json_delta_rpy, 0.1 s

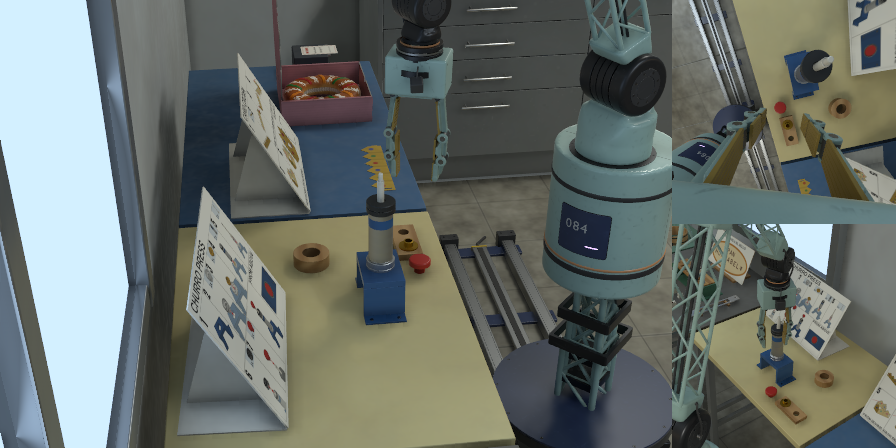R 545 -201 1109, 1 0 -100, 39 -92 0, 70. Base. Camera 2008 784 1993, -67 -55 -50, -63 78 -2

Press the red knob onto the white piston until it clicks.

{"arm": {"position": {"x": -5.6, "y": 0.4, "z": -25.8}, "rotation": {"roll": 0.0, "pitch": -0.1, "yaw": 1.1}}}
